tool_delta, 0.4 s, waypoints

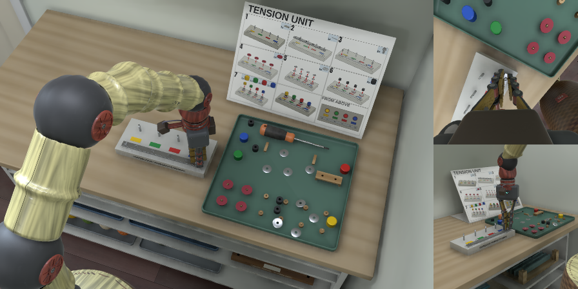R -77 1098 702, -1 100 0, 19 1 -98, 8. Camera 1153, -2 83 56, 100 3 0

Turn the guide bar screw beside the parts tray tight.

R498506500500500606497
